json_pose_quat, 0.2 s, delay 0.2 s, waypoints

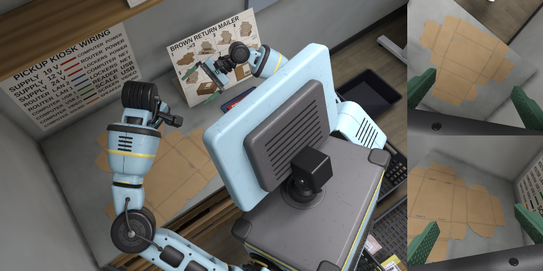R 551 -264 1083, 43 78 -46, 83 -15 54, 110. L 478 34 1262, 1 0 -100, 0 100 0, 110. Base. Camera 67 326 2134, 30 -37 -88, -84 -53 -6
{"right": {"position": [0.551, -0.264, 1.083], "rotation": [0.106, -0.558, -0.645, -0.511], "gripper": 0.110}, "left": {"position": [0.478, 0.034, 1.262], "rotation": [0.003, 0.000, 1.000, 0.000], "gripper": 0.110}, "base": [0.000, 0.000, 0.000]}

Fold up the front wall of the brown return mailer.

{"right": {"position": [0.576, -0.185, 1.008], "rotation": [0.195, -0.640, -0.602, -0.435]}, "left": {"rotation": [0.000, 0.000, 1.000, 0.000]}, "base": [0.000, 0.000, -0.001]}
